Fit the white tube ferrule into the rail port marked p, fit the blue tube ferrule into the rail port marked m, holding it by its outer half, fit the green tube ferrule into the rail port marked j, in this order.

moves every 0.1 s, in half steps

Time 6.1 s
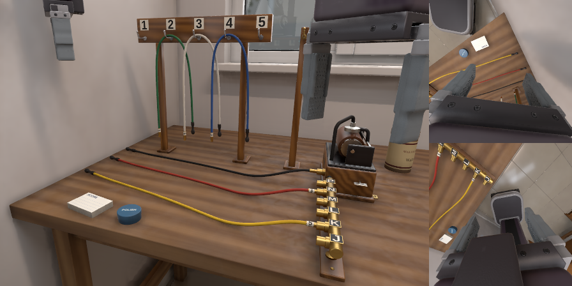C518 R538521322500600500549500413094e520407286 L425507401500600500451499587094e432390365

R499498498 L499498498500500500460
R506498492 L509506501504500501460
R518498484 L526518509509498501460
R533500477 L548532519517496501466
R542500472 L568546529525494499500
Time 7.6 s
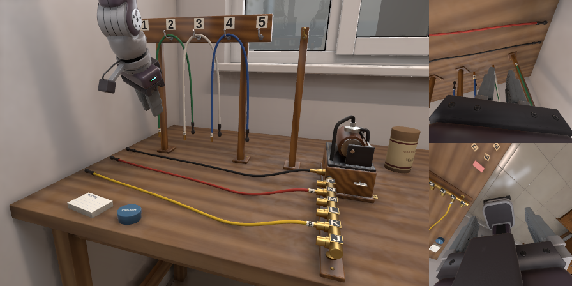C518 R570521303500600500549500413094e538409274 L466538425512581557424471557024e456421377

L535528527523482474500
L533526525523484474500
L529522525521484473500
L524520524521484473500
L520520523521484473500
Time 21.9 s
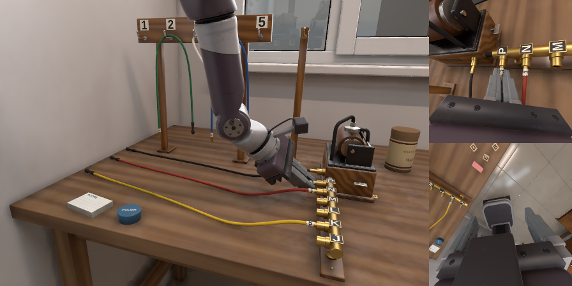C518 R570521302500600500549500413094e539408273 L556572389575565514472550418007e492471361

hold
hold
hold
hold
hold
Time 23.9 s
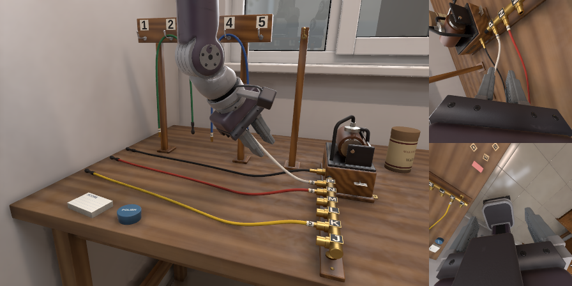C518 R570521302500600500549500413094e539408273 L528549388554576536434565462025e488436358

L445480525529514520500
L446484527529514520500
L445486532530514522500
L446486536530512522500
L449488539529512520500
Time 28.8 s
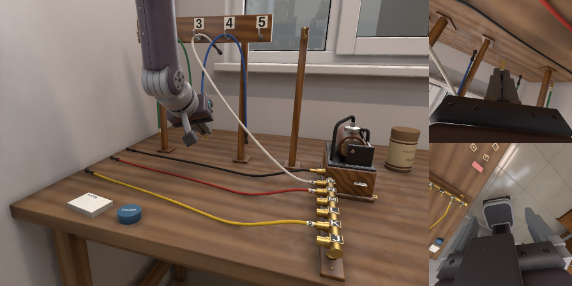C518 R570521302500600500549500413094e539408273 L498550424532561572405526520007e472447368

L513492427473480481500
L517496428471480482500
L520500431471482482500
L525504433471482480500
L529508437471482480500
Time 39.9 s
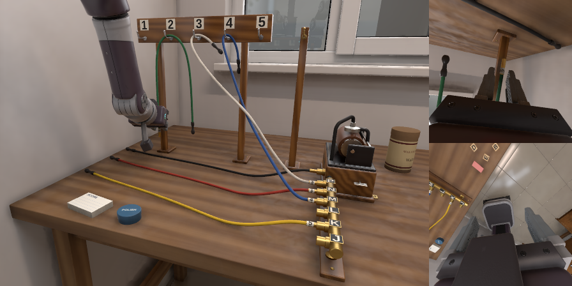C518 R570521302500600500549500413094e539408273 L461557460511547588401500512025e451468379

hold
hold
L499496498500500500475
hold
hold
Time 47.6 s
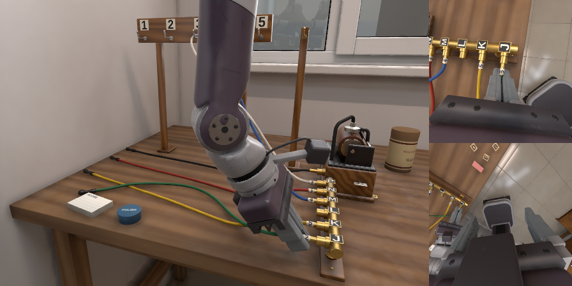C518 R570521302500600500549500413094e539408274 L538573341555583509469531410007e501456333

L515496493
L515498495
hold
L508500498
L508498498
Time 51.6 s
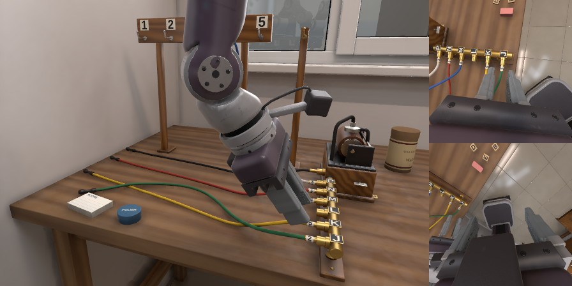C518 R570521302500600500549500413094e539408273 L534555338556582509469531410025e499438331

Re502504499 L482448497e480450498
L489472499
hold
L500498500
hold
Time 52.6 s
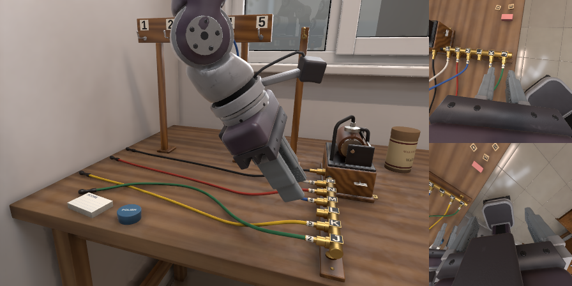C518 R570521302500600500549500413094e539408273 L532548338556582509469531410025e497431331

hold
hold
hold
hold
hold
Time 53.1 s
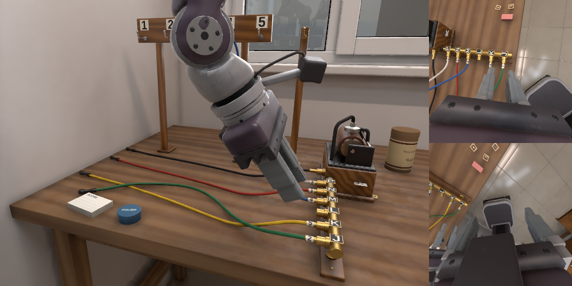C518 R570521302500600500549500413094e539408273 L532548338556582509469531410025e497431331

hold
hold
hold
hold
hold
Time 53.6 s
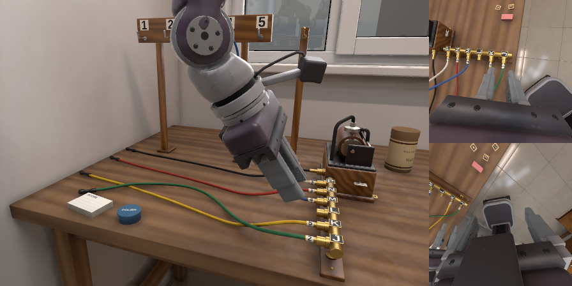C518 R570521302500600500549500413094e539408273 L532548338556582509469531410025e497431331

hold
hold
hold
hold
hold
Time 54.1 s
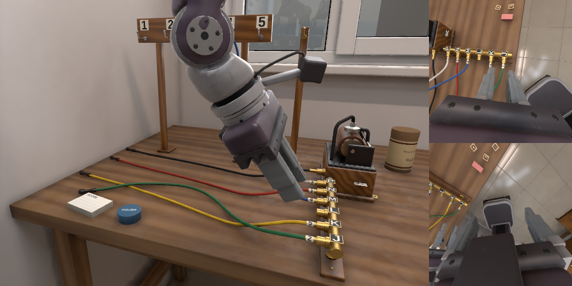C518 R570521302500600500549500413094e539408273 L532548338556582509469531410025e497431331

done
